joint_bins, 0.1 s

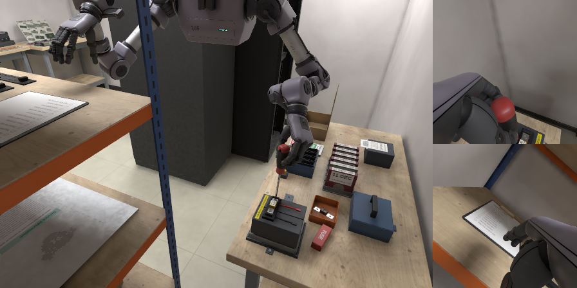R joints 38 23 123 -155 106 -170, 536 -223 543, 26 -1 -97, 97 5 26, 96, tips 15 -12 123, 26 105 124, 5 106 125, -16 106 122, -40 102 103. L joints -18 36 125 9 -65 76, 435 396 287, 29 -30 -91, -72 -69 0, 24, tips 14 -27 124, 22 -66 125, 5 -66 125, -12 -43 56, -28 -41 51. Torso joints 749. Base. Camera 1145 476 755, -79 -33 -52, -39 92 0

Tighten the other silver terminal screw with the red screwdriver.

128 128 128 128 128 128 255 128 128 128 128 128 128 128 128 128 128 128 128 128 128 128 139 101 122 92 109 141 25 128 128 128 128 128 128 128 128 128 128 128 128 128 128 128 128 128 128 128
